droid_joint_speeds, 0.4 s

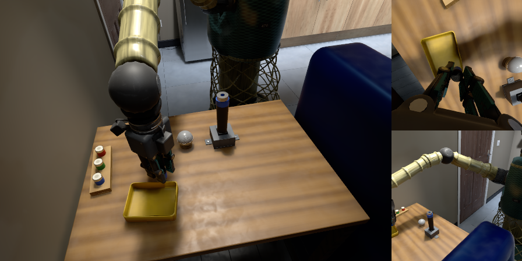R joints 121 31 19 53 -33 -73 -55, 933 -543 111, -2 1 -100, -76 65 2, 23. Torso joints 455. Camera 1285 -481 546, -73 7 -68, 16 99 -7

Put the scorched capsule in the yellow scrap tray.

[-0.22, -0.05, 0.03, -0.41, 0.09, -0.15, -0.02, 0.88, 0.000]
